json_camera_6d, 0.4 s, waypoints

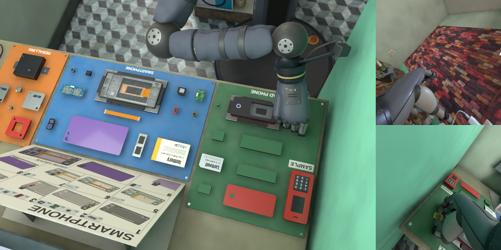R 274 -10 839, 30 35 89, -8 94 -34, 4, tips 17 32 106, 18 59 108, 7 44 71, -10 41 63, -21 40 58. L 583 -134 531, -41 86 -32, -81 -17 57, 96, tips 15 12 123, 21 -106 124, 4 -106 125, -13 -107 122, -28 -104 102. Camera 804, -13 -35 -93
{"right": {"position": [0.274, -0.010, 0.839], "rotation": [0.952, -0.035, -0.304, -0.075, 0.936, -0.345], "gripper": 0.004, "thumb": [0.017, 0.032, 0.106], "index": [0.018, 0.059, 0.108], "middle": [0.007, 0.044, 0.071], "ring": [-0.010, 0.041, 0.063], "little": [-0.021, 0.040, 0.058]}, "left": {"position": [0.583, -0.134, 0.531], "rotation": [-0.429, -0.489, -0.759, -0.807, -0.170, 0.566], "gripper": 0.096, "thumb": [0.015, 0.012, 0.123], "index": [0.021, -0.106, 0.124], "middle": [0.004, -0.106, 0.125], "ring": [-0.013, -0.107, 0.122], "little": [-0.028, -0.104, 0.102]}}

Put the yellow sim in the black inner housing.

{"right": {"position": [0.276, -0.009, 0.838], "rotation": [0.950, -0.039, -0.311, -0.076, 0.935, -0.348], "gripper": 0.002, "thumb": [0.017, 0.034, 0.106], "index": [0.018, 0.058, 0.107], "middle": [0.007, 0.044, 0.070], "ring": [-0.010, 0.041, 0.062], "little": [-0.021, 0.040, 0.056]}, "left": {"position": [0.583, -0.134, 0.531], "rotation": [-0.429, -0.489, -0.759, -0.807, -0.170, 0.566], "gripper": 0.096, "thumb": [0.015, 0.012, 0.123], "index": [0.021, -0.106, 0.124], "middle": [0.004, -0.106, 0.125], "ring": [-0.013, -0.107, 0.122], "little": [-0.028, -0.104, 0.102]}}
